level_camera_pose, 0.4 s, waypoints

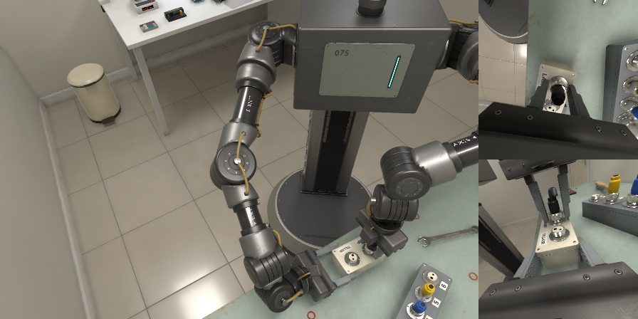R 202 852 344, 88 26 40, 42 0 -91, 70. L 271 815 368, 0 100 0, 45 0 -89, 37. Base. Camera 885, -6 77 64, 100 8 0
R551713336588526540542500409070 L568704342500600500545500411037 B500500500

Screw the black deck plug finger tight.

R551714336588526540542500409060 L568704342500600500598500480037
